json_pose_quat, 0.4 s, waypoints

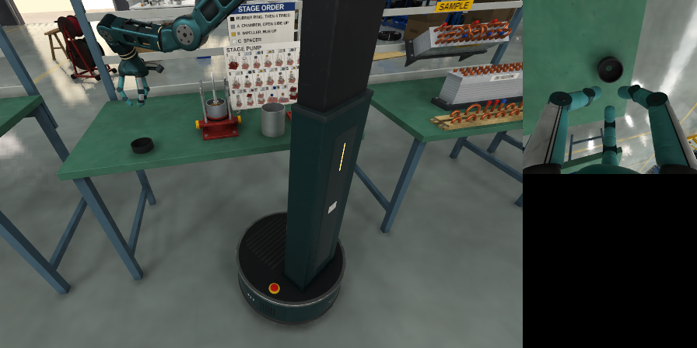R 516 309 959, -13 24 -96, -45 85 27, 30, tips 0 -23 153, 20 12 152, -20 12 152. Base. Camera -481 609 1328, 58 -53 -62, -69 -72 -3
{"arm": {"position": [0.516, 0.309, 0.959], "rotation": [0.033, 0.241, -0.961, -0.135], "gripper": 0.030, "thumb": [0.000, -0.023, 0.153], "index": [0.020, 0.012, 0.152], "middle": [-0.020, 0.012, 0.152]}, "base": [0.000, 0.000, 0.000]}

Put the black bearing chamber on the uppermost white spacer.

{"arm": {"position": [0.518, 0.307, 0.960], "rotation": [0.033, 0.241, -0.960, -0.136], "gripper": 0.029, "index": [0.019, 0.011, 0.152], "middle": [-0.019, 0.012, 0.153]}, "base": [0.004, 0.000, 0.046]}
